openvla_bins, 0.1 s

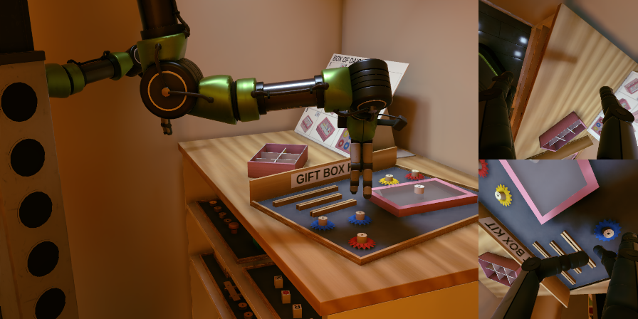R 248 19 1056, 7 83 55, -12 56 -82, 35, tips 0 27 115, 12 95 135, -12 63 147. L -162 -128 1539, 36 83 42, 73 -53 43, 126, tips 0 75 146, 12 -74 147, -12 -74 147. Base. Camera 413, -3 -96 -28

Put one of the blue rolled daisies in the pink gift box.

128 128 129 128 128 128 72 128 128 128 128 129 127 128 128 128 128 128 128 128 128 128 255 128 128 128 128 128 128 128 128 128 128 128 128
